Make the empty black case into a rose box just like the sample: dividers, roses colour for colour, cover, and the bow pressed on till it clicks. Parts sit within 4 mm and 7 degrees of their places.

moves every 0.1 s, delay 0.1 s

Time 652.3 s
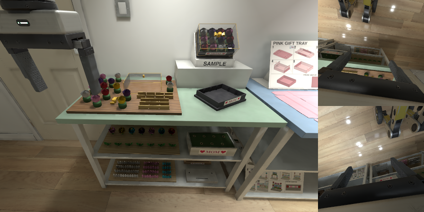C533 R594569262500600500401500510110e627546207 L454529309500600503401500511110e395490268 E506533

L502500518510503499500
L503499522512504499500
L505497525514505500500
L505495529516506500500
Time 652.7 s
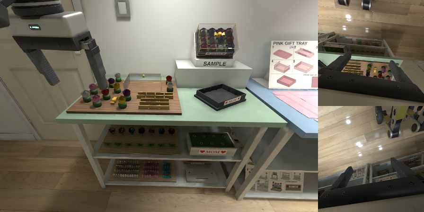C533 R594569262500600500401500510110e627546207 L455529318502598519401498517110e395491268 E506533

L506493532519507500500
L507490534521508500500
L509486535523509500500
L510481536524510500500
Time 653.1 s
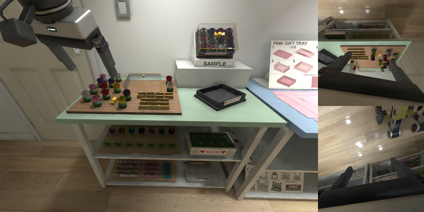C533 R594569262500600500401500510110e627546207 L458525332505588547404492527110e395492270 E506533

L511477537526511500500
L513474536528511499500
L515470533528512498500
L517467529529513496500
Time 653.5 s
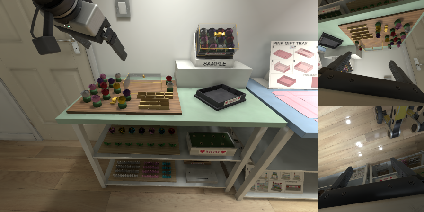C533 R594569262500600500401500510110e627546207 L463515348516564576409479536110e394494271 E506533

L518466523529514494500
L519467515528516493500
L520469507527517492500
L520472498526519493500e488518498
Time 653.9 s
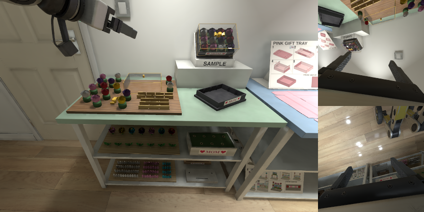C533 R594569262500600500401500510110e627546207 L471500357538526589416469545110e390500272 E506533

L520473489525521495500e489516496
L521475481525523500500e491515497
L522478474527524505500e493514498
L522480467530524509500e494511498
